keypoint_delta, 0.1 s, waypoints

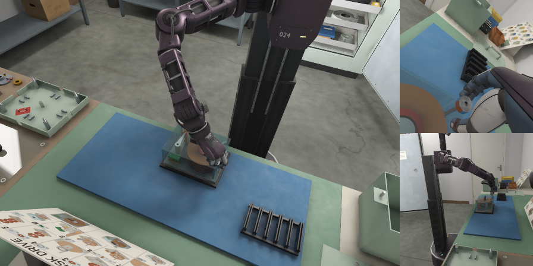R 78 667 483, -1 100 -1, 83 0 -56, 32, tips 13 19 104, 20 62 105, 6 65 106, -8 33 55, -18 33 50. Base. Camera 799, 4 74 67, 100 -5 0

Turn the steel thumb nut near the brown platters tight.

R514503481502499499494499504t500499500i500498500m499496499r500500500l500500500
